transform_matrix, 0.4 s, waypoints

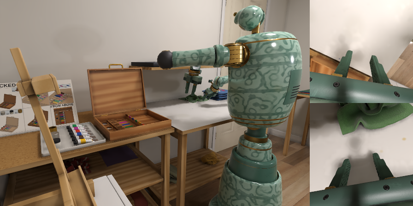R 534 -256 55, 62 -10 -78, -15 -99 0, 50. L 369 169 180, 20 1 -98, -98 -1 -20, 40. Base. Camera -412 1126 397, 74 -63 -23, -65 -76 0
right matrix: 0.770 -0.153 0.620 0.534 -0.117 -0.988 -0.098 -0.256 0.628 0.003 -0.779 0.055; gripper: 0.050
left matrix: 0.008 -0.980 0.201 0.369 -1.000 -0.007 0.006 0.169 -0.004 -0.201 -0.980 0.180; gripper: 0.040
base: 0.000 0.000 0.000

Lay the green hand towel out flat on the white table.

right matrix: 0.758 -0.153 0.634 0.609 -0.114 -0.988 -0.103 -0.286 0.642 0.006 -0.767 0.049
left matrix: 0.008 -0.980 0.201 0.369 -1.000 -0.007 0.005 0.169 -0.004 -0.201 -0.980 0.179
